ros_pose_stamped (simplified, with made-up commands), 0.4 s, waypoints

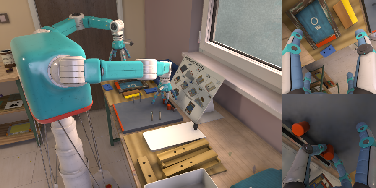R 577 -136 42, -2 -3 -100, 27 96 -3, 16, tips 0 -16 123, 75 0 121, 0 14 123, -76 0 121. L 471 211 236, 0 0 -100, 0 -100 0, 126, tips 0 73 123, 73 0 123, 0 -73 123, -73 0 123. Base. Camera -134 -1009 703, 46 75 -48, 84 -54 -3
right_pose: {position: {x: 0.5768, y: -0.1362, z: 0.0424}, orientation: {x: -0.136, y: -0.991, z: 0.015, w: 0.009}}
right_gripper: {position: 0.0164}
right_thumb: {thumb_x: 0.0000, thumb_y: -0.0155, thumb_z: 0.1230}
right_index: {index_x: 0.0754, index_y: 0.0000, index_z: 0.1214}
right_middle: {middle_x: 0.0000, middle_y: 0.0143, middle_z: 0.1233}
right_ring: {ring_x: -0.0755, ring_y: 0.0000, ring_z: 0.1214}
left_pose: {position: {x: 0.4706, y: 0.2107, z: 0.2355}, orientation: {x: 1.000, y: 0.000, z: -0.001, w: 0.000}}
left_gripper: {position: 0.1261}
left_thumb: {thumb_x: 0.0000, thumb_y: 0.0727, thumb_z: 0.1231}
left_index: {index_x: 0.0728, index_y: 0.0000, index_z: 0.1231}
left_middle: {middle_x: 0.0000, middle_y: -0.0728, middle_z: 0.1231}
left_ring: {ring_x: -0.0728, ring_y: 0.0000, ring_z: 0.1231}
base: {forward: 0.0000, left: 0.0000, turn_left: 0.000}

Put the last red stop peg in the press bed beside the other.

right_pose: {position: {x: 0.5768, y: -0.1362, z: 0.0624}, orientation: {x: -0.135, y: -0.991, z: 0.015, w: 0.010}}
right_gripper: {position: 0.0288}
right_thumb: {thumb_x: 0.0000, thumb_y: -0.0214, thumb_z: 0.1229}
right_index: {index_x: 0.0849, index_y: 0.0000, index_z: 0.1164}
right_middle: {middle_x: 0.0000, middle_y: 0.0211, middle_z: 0.1232}
right_ring: {ring_x: -0.0850, ring_y: 0.0000, ring_z: 0.1164}
left_pose: {position: {x: 0.4701, y: 0.2104, z: 0.2351}, orientation: {x: 1.000, y: 0.000, z: 0.000, w: 0.000}}
base: {forward: 0.0006, left: 0.0000, turn_left: 0.000}
